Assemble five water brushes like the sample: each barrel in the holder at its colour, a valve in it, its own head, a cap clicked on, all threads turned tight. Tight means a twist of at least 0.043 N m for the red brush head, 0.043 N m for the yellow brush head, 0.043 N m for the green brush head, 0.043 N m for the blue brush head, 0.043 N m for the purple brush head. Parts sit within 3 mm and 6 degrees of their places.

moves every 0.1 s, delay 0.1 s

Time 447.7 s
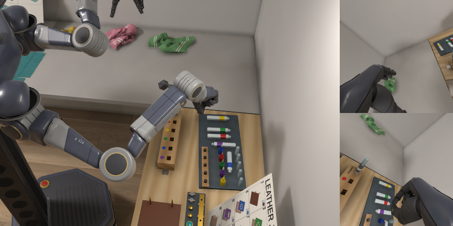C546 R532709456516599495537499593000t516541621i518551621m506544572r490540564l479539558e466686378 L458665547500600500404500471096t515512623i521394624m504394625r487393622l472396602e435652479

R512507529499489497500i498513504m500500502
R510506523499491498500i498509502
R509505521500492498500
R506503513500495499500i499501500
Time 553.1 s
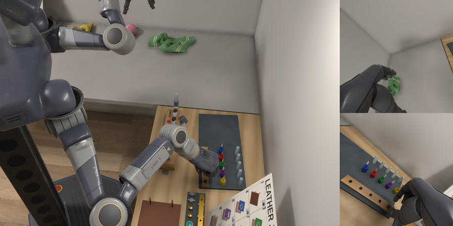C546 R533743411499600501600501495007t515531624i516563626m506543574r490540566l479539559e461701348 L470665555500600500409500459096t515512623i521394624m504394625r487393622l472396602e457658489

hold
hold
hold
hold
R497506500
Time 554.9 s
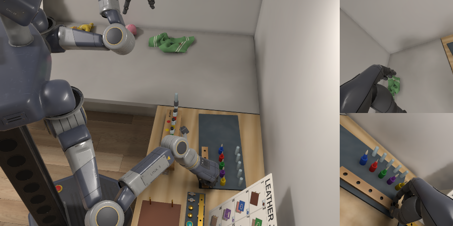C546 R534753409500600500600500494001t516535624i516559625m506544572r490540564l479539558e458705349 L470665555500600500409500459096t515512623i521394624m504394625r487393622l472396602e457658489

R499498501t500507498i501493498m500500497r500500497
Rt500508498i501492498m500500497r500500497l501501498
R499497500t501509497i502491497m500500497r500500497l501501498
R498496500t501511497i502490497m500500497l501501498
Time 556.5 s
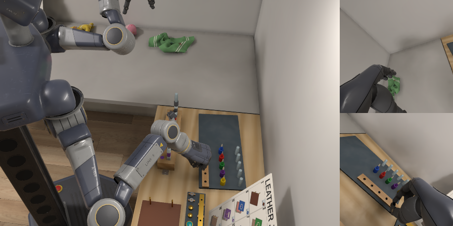C546 R525737418501600500599499510000t515536624i517558625m507545563r490542556l478541551e460700347 L470665555500600500409500459096t515512623i521394624m504394625r487393622l472396602e458658489

R464475524500485501500
R461479523500485501500e506490499
R461484521500486500500e505492499
R468490515500491500500e504495500
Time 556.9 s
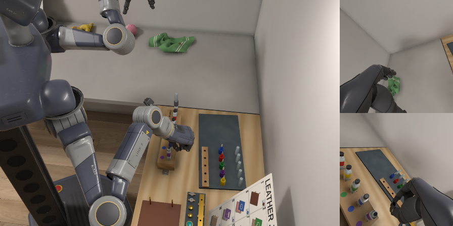C546 R509727428500600500595500533000t515536624i517558625m507545563r490542556l478541551e462695346 L470665555500600500409500459096t515512623i521394624m504394625r487393622l472396602e457658489

R477495508500496500500
R487499504500498501500
hold
hold
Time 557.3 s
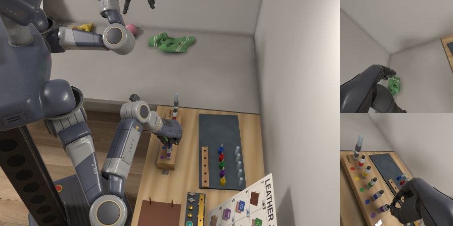C546 R501726431500600499592500539000t515536624i517558625m507545563r490542556l478541551e463694346 L470665555500600500409500459096t515512623i521394624m504394625r487393622l472396602e458658489

hold
hold
R499501500
R499504500
R499505499
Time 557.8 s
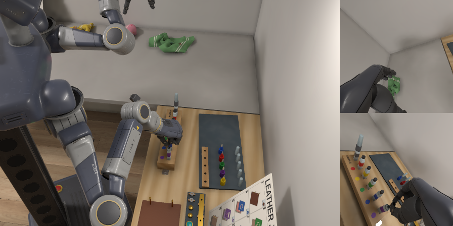C546 R501726431500600500592500539000t515536624i517558625m507545563r490542556l478541551e463694346 L470665555500600500409500459096t515512623i521394624m504394625r487393622l472396602e457658489

R500505499
R499505500t502511497r500501500
R499505501
R499504500
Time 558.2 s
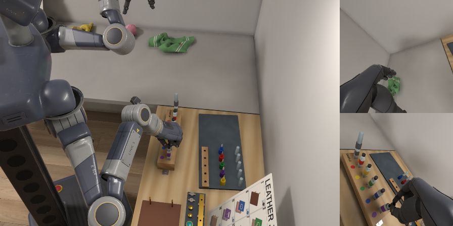C546 R501729431500600500592500539000t515536624i517558625m507545563r490542556l478541551e461695345 L470665555500600500409500459096t515512623i521394624m504394625r487393622l472396602e457658489

R499504500
R499504501
R499504500
hold
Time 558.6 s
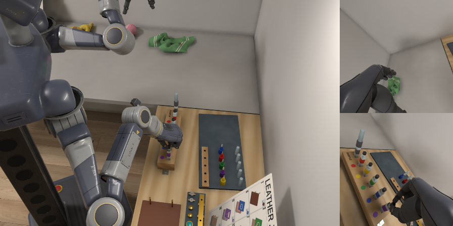C546 R501731431500600500592500539000t516536624i517558625m507545563r490543556l478541551e460697345 L470665555500600500409500459096t515512623i521394624m504394625r487393622l472396602e458658489

hold
Rt502510497i501491497
Rt500504499i500496499
Rt500499500i500501500
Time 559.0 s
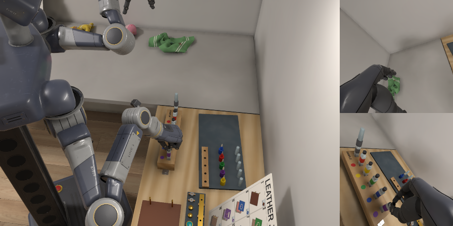C546 R501731431500600500592500539000t516536624i516558625m507545563r490543556l478541551e460697345 L470665555500600500409500459096t515512623i521394624m504394625r487393622l472396602e458658489

Rt500498500i500502500
Rt500497500i500503500
Rt500496500i500504500
Rt500496500m500500501
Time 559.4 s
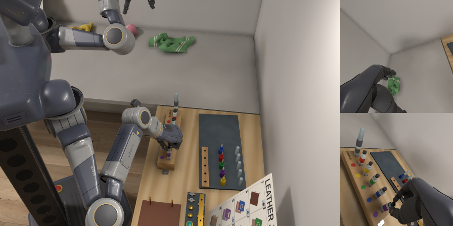C546 R501731431500600500592500539004t516533624i516561625m507545563r490543556l478541551e460697345 L470665555500600500409500459096t515512623i521394624m504394625r487393622l472396602e458658489

Rt500496500m500500502r500500503l501498503
Ri499502500m500498507r500500504l500498505
R501493501m500499508r500499503l500499504
R504484501t499499500m500499507r500498506l500500502
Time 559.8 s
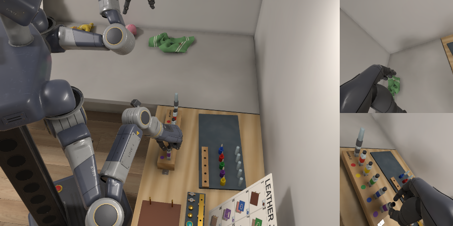C546 R501731431500600500592500539009t516529624i516564625m507544565r490543559l479540554e460697345 L470665555500600500409500459096t515512623i521394624m504394625r487393622l472396602e458658489

R519485502500498500500m500500505l500500502
R538493504500494500500t500498500i500502500m500500502r500500503e516490505
R549502505500492500500t500498500m499500502r500500502l500500502e517492507
R551509505500492499500e517497510
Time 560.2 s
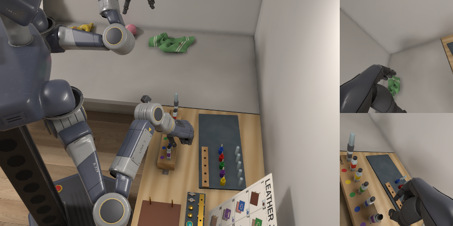C546 R513727432499600499590501544011t515528624i515566625m507543573r490541564l478539557e465693347 L470665555500600500409500459096t515512623i521394624m504394625r487393622l472396602e457658489

R550514505501493499500l501500502e516501512
R550516505501493499500r500499501e517502514
R549517505500492499500e519502517
R548518505500492499500e519504519
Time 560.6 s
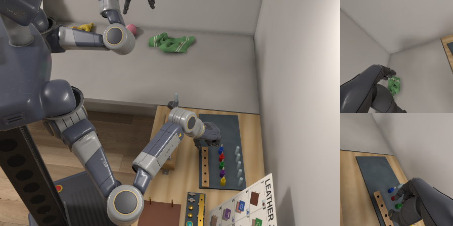C546 R536733434499600500584501554013t515527624i516567625m506543574r490540566l479539559e473693352 L470665555500600500409500459096t515512623i521394624m504394625r487393622l472396602e458658489

R540516504500494499500e517503518
R529513503500497499500e513501514
R516507501
hold
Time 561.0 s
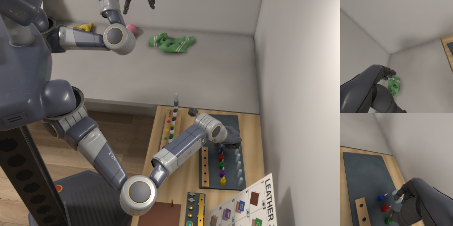C546 R552740435499600500580501560013t515527624i516567625m506543574r490540566l479539559e480693359 L470665555500600500409500459096t515512623i521394624m504394625r487393622l472396602e457658489

hold
hold
R497507501
R496514501
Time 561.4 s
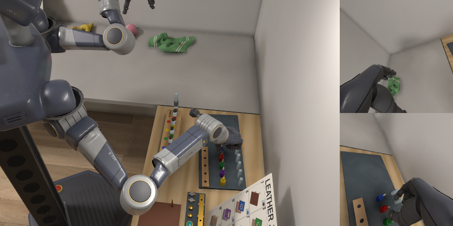C546 R552740435500600500580500560013t515527624i516567625m506543574r490540566l479539559e480693360 L470665555500600500409500459096t515512623i521394624m504394625r487393622l472396602e457658489

R497520500
R498522500
R498521500
R499518500
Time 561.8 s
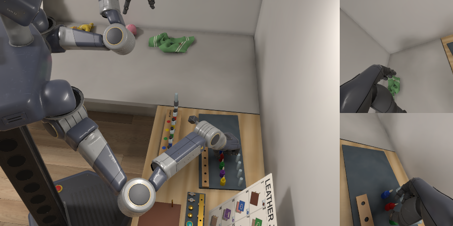C546 R551748435500600500580500560013t515527624i516567625m506543574r490540566l479539559e479698361 L470665555500600500409500459096t515512623i521394624m504394625r487393622l472396602e457658489

R499512501
R499507501
R499503500
hold
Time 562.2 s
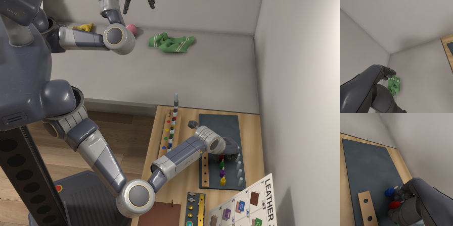C546 R551754435500600500580500560013t515527624i516567625m506543574r490540566l479539559e478701362 L470665555500600500409500459096t515512623i521394624m504394625r487393622l472396602e457658489

hold
R498499501t500504500i499497500
Ri500497500
Rt500504500i500496500
Rt500504500i500496500
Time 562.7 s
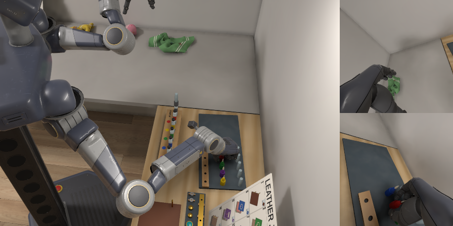C546 R551755435500600500580500560009t515530624i515565625m506543574r490540566l479539559e477701362 L470665555500600500409500459096t515512623i521394624m504394625r487393622l472396602e457658489

Ri500496500
Rt500504500i500496500
Rt500501499i500498499
R499499500t501506498i501494498m500501499r500500499l500500499
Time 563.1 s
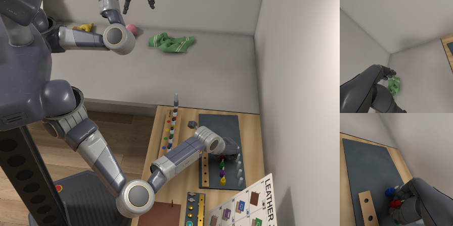C546 R551754435500600500580500560006t515532625i515562626m506543574r490540566l479539559e477701362 L470665555500600500409500459096t515512623i521394624m504394625r487393622l472396602e457658489

Rt501510497i502490497m501500497r500500497l500500497
Rt501511497
Ri501490497m500500497r500500497
Rt501511497m500500497r500500497l501501498
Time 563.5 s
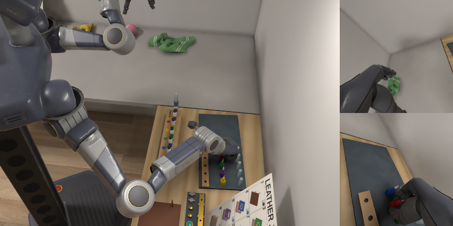C546 R551755435500600500580500560004t515533624i516561625m507543572r490540564l479539557e477701362 L470665555500600500409500459096t515512623i521394624m504394625r487393622l472396602e457658489

Rm500500497r500500497l501501498
Rm500500497r500500497l501501498
Rm500500497r500500497l500500498
hold
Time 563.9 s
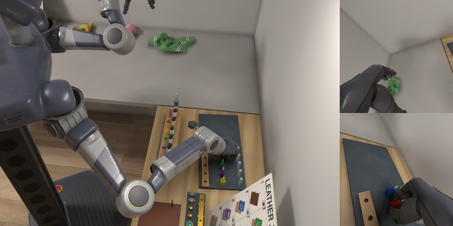C546 R551754435500600500580500560004t515533624i515561625m507544568r490540560l479540554e477701362 L470665555500600500409500459096t515512623i521394624m504394625r487393622l472396602e457658489

Rm500500497r500501497l500500498
hold
R499498501
Rm500501498r499501499l500501499e502496500
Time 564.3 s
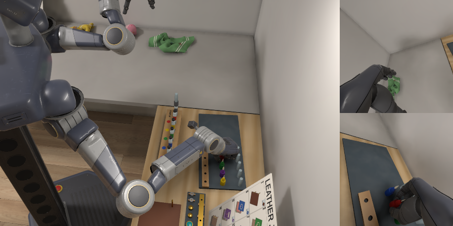C546 R551754435500600500580500560004t515533624i515561625m507544565r491541557l479541552e477701362 L470665555500600500409500459096t515512623i521394624m504394625r487393622l472396602e457658489

hold
hold
Rr500502499
R499496500500499500500
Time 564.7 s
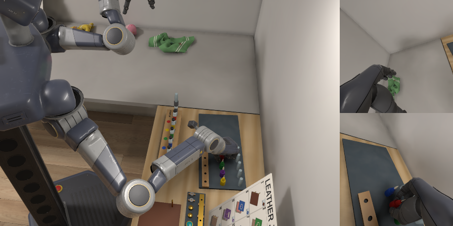C546 R551754435500600500580500560005t515533624i515561625m507545563r490541556l478542551e478700361 L470665555500600500409500459096t515512623i521394624m504394625r487393622l472396602e457658489

R499490500
R497480502
R495470506500501500500
R489463513e508484499
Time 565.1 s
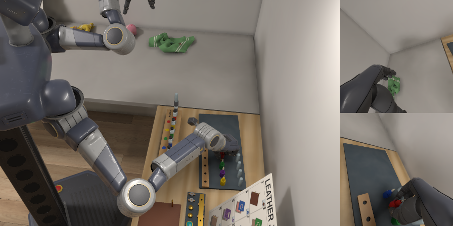C546 R551748436500600500580500560005t515533624i515561625m507545563r490543556l478542551e478699361 L470665555500600500409500459096t515512623i521394624m504394625r487393622l472396602e457658489

R480462523500501500500e511483502
R473466531500502500500e513486507
R469473535500502500500e514489512
R467479537e515491516
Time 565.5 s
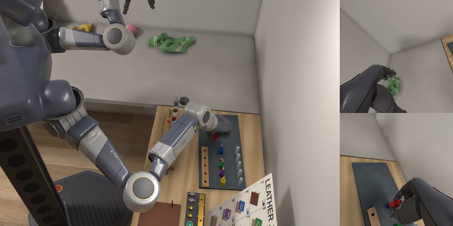C546 R542733446500600500581500558005t515533624i515561625m507545563r490543556l478542551e482692362 L470665555500600500409500459096t515512623i521394624m504394625r487393622l472396602e457658489

R465484537500501500500e516494520
R462487537500502500500e517495523
R461490537500502500500e518495528
R459492536500502500500e517497530
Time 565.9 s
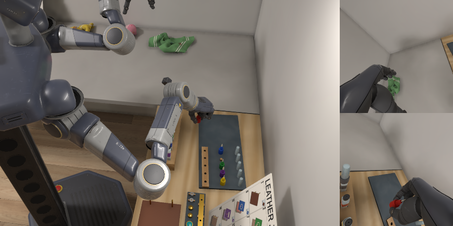C546 R527727463501600500583499556005t515533624i515561625m507545563r490543556l478542551e489689369 L470665555500600500409500459096t515512623i521394624m504394625r487393622l472396602e457658488

R458494533e515499532
R462496526500501501500e512499529
R469498517
R480499509
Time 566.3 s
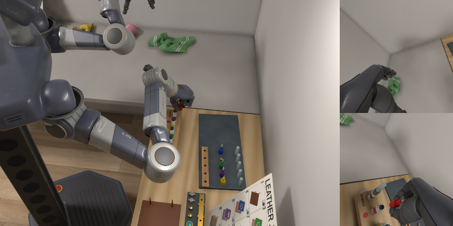C546 R510725475500600500584500555004t515533624i515561625m507545563r490543556l478542551e495688382 L470665555500600500409500459096t515512623i521394624m504394625r487393622l472396602e457658489

R491500504
hold
hold
hold
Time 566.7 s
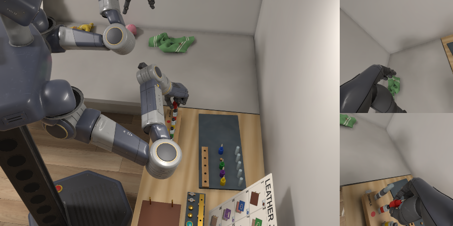C546 R507725477500600500584500555004t515533624i515561625m507545563r490543556l478542551e496688386 L470665555500600500409500459096t515512623i521394624m504394625r487393622l472396602e457658489

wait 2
R499501499
R499504499
R498505499
R498505499
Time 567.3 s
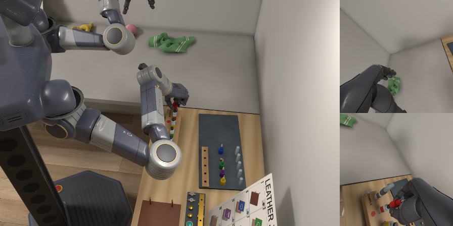C546 R507726477500600500584500555004t515533624i515561625m507545563r490543556l478542551e496689385 L470665555500600500409500459096t515512623i521394624m504394625r487393622l472396602e457658489

R499505500
R499505500
R499505500
R499505500
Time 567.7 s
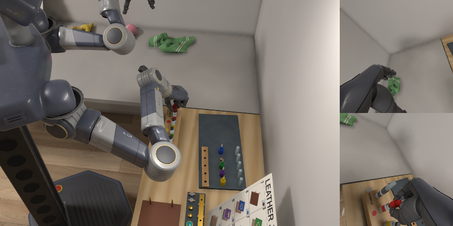C546 R507728477500600500584500555004t515533624i515561625m507545563r490543556l478542551e496690385 L470665555500600500409500459096t515512623i521394624m504394625r487393622l472396602e457658489

R499504500
R499504500
R499505500
R499504500
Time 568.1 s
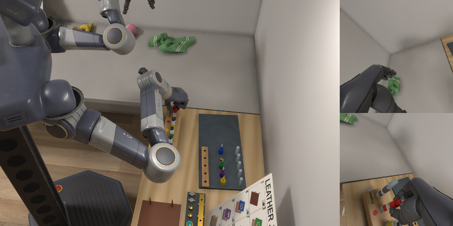C546 R507730477500600500584500555004t515533624i515561625m507545563r490543556l478542551e495692384 L470665555500600500409500459096t515512623i521394624m504394625r487393622l472396602e457658489

hold
hold
Rt502510497
Rt501505499i501495499
Rt500499500i500501500
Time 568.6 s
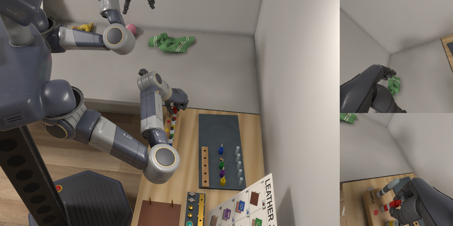C546 R507732477500600500584500555005t515533624i515561625m507545563r490543556l478542551e495692384 L470665555500600500409500459096t515512623i521394624m504394625r487393622l472396602e457658489

Rt500498500i500502500
Rt500497500i500503500
hold
Rt500498500m500500501
Rt500498500m500499505r500499502l501498503
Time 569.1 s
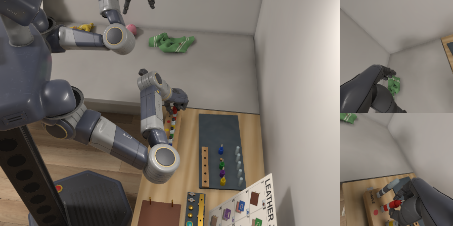C546 R507732477500600500584500555010t515530624i516565625m507545563r490543556l478542551e495692384 L470665555500600500409500459096t515512623i521394624m504394625r487393622l472396602e457658489

Ri500501500m500500506r500498506l500498505
Rm500499508r500498505l500499504
R500500501500501499500r500497504l500499502
Rr500498503l500500502
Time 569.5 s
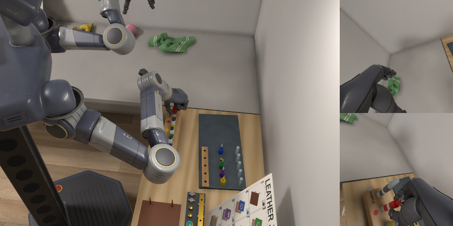C546 R507732477500600500584500554011t515528624i516566625m507544570r490541561l478540555e495692384 L470665555500600500409500459096t515512623i521394624m504394625r487393622l472396602e457658489

Rm499500502r500499503
Rm499500502
Rr500500502l501500502
Ri499499500r500501502l501499503
Rt500504500i500495500
Rl500500501
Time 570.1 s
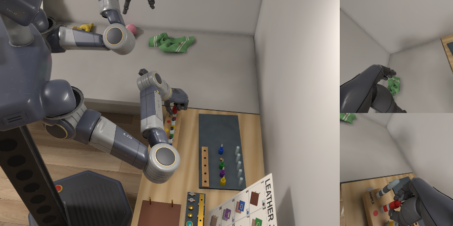C546 R507732477501600500584499554011t515528624i516566625m506543574r490539565l479539559e495693385 L470665555500600500409500459096t515512623i521394624m504394625r487393622l472396602e457658489

Rt500504500i500494500
Rt500504500i500494500
Rt500503499i500496499
Rt500507498i501493497m500500498r500500498l500500498
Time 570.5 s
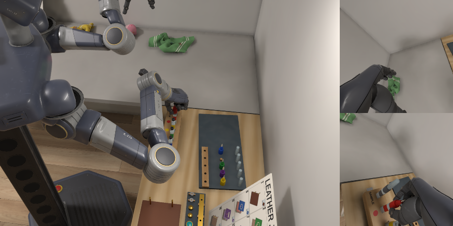C546 R507732477501600500584499554006t515531625i515561626m506543574r490540566l479539560e495693385 L470665555500600500409500459096t515512623i521394624m504394625r487393622l472396602e457658489

Rt501512496i502489495m500500497r500500497l501500497
Ri502490496
Rt502512497i502490497m500500497r500500497l501501497
Rt501512497m500500497r500500497
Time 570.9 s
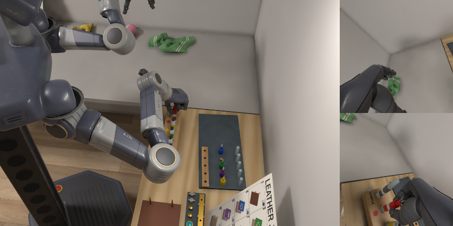C546 R507732477501600500584499554004t515532624i516560625m506543571r490540563l479539557e495693385 L470665555500600500409500459096t515512623i521394624m504394625r487393622l472396602e457658489

Rm500500497l500500498
Rt501511497m500500497r500500497l500500498
hold
Ri501488496m500500497r500501497l500501498
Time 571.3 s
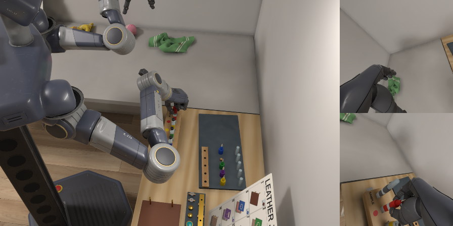C546 R507732477501600500584499554004t515533624i516561625m506544568r490540560l479540554e495693385 L470665555500600500409500459096t515512623i521394624m504394625r487393622l472396602e457658489

hold
Rm500500497l500501498
Rt502511497r499501499
hold
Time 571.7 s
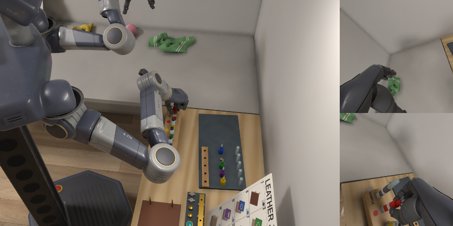C546 R507732477501600500584499554004t515533624i516560625m506544564r491541557l479541552e495693385 L470665555500600500409500459096t515512623i521394624m504394625r487393622l472396602e457658489

Rm500501499r499501499l500501499
hold
hold
Rm500501499r500502499
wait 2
Rt501510497i502490497m500500501r500499501l500500501
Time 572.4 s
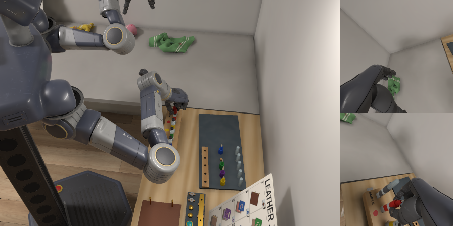C546 R507732477501600500584499554005t515533624i516560625m506545562r490543556l478542551e495693385 L470665555500600500409500459096t515512623i521394624m504394625r487393622l472396602e457658489

Rt500499500i500501500m500499502r500499502
Rt499495500i500505500m500499503r500499502l500499502
Rt496496500i503504500m500500503r500499502
Rt491499500i508501500r500499502l501499502
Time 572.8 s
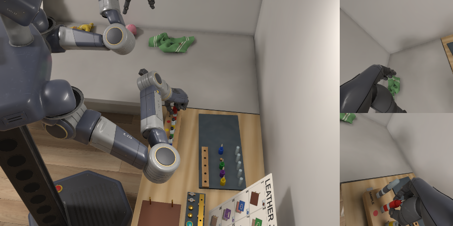C546 R507732477501600500584499554009t515530624i516563625m506544565r490542558l478541552e495693385 L470665555500600500409500459096t515512623i521394624m504394625r487393622l472396602e457658489

Rt488504500i511496500m500500502r500500502
Rt489506500i510494500r500500502l501500502
Rt496508499i504493499m500500502
Rt505510499i498490498
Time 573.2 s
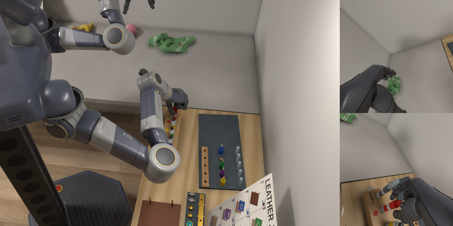C546 R507732477501600500584499554004t502533624i528560626m506545567r490542560l478541554e495693385 L470665555500600500409500459096t515512623i521394624m504394625r487393622l472396602e457658489

Rt510512498i494488496r500500501
Rt511508500i495491498m500500501
Rt510507499
Rt510508499i496492497l500500501
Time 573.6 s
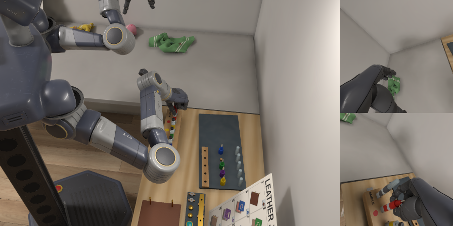C546 R507732477501600500584499554000t505537624i525556625m506545568r490542561l479541555e495693385 L470665555500600500409500459096t515512623i521394624m504394625r487393622l472396602e457658489

R499500500t510509498i496491496
Rt510509497i495490496
Rt510510496i495490495
Rt510511495
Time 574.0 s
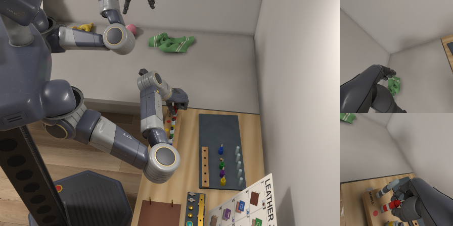C546 R507732477501600500584499554002t509534625i522558626m506545569r490542561l478541556e495692385 L470665555500600500409500459096t515512623i521394624m504394625r487393622l472396602e457658489

Rt509513495i497489495
Ri499488496r500500501
Rt503500500i498501500
Rt502498500i499503500m500500501
